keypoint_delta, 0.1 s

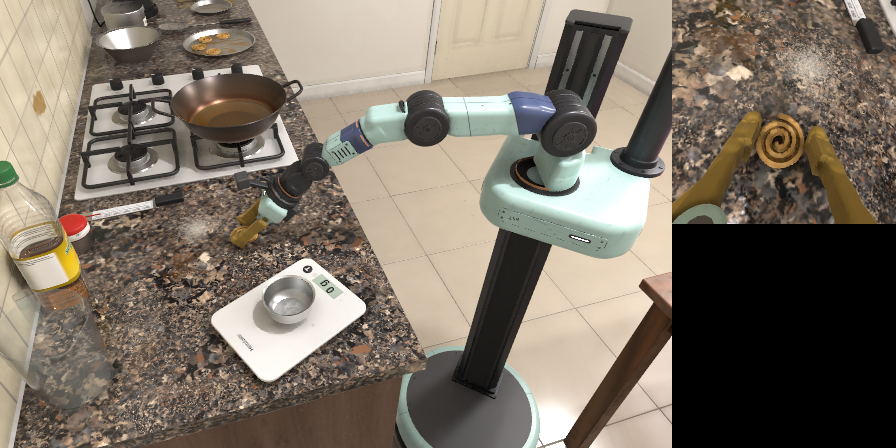R -187 663 738, -67 74 3, 5 0 100, 47. Camera 1593, 0 66 75, 100 0 0

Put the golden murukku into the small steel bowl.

R501493498501500505501502495
